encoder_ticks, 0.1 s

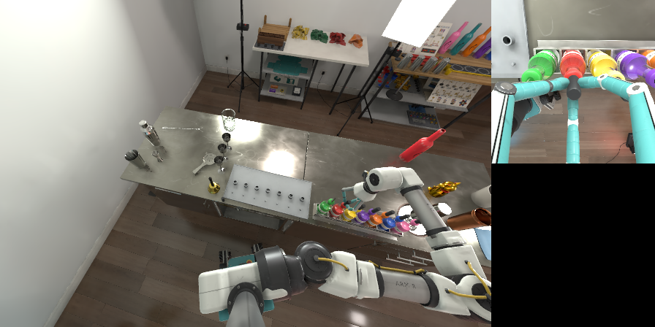R joints 78 116 -83 112 -88 84 -39, 239 -567 234, 1 -2 -100, -82 -57 0, 12, tips 0 -12 199, 11 7 199, -10 6 199. Torso joints 537. Base. Camera 36 -25 1145, 49 -8 -87, -17 -98 -1
2935,3372,1107,3320,1050,3007,1601,12,0,-12,199,11,7,199,-10,6,199,537,0,0,2048

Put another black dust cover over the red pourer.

2935,3373,1110,3320,1052,3010,1600,10,0,-12,199,12,7,199,-11,6,199,537,0,0,2048
